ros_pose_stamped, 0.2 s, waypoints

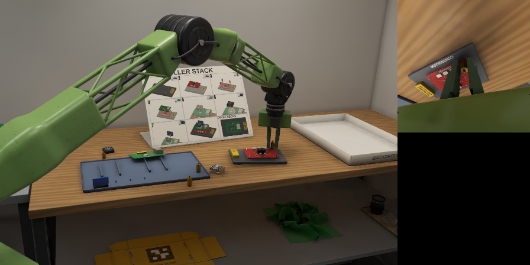R 1086 -226 845, 0 0 -100, 43 -90 0, 17. Base. Camera -244 -797 1402, 78 52 -33, 56 -83 2
pose: {position: {x: 1.0865, y: -0.2258, z: 0.8447}, orientation: {x: 0.975, y: 0.223, z: -0.002, w: 0.000}}
gripper: {position: 0.0166}
base: {forward: 0.0000, left: 0.0000, turn_left: 0.000}

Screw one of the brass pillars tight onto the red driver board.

pose: {position: {x: 1.0861, y: -0.2255, z: 0.8452}, orientation: {x: 0.975, y: 0.224, z: -0.002, w: 0.000}}
gripper: {position: 0.0274}
